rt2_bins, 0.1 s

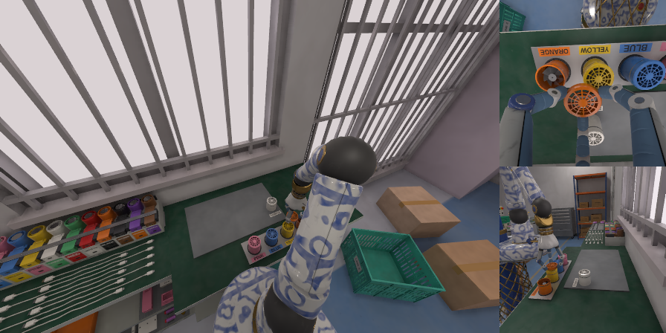R 358 -264 866, 0 1 -100, 54 84 1, 50, tips 0 -33 146, 29 17 146, -28 16 146. Base. Camera 18 115 1549, 70 -32 -63, -42 -91 0

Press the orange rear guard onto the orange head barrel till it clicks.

0 123 114 126 127 128 126 192 128 128 128 128 128 128 128 128 128 128 128 128
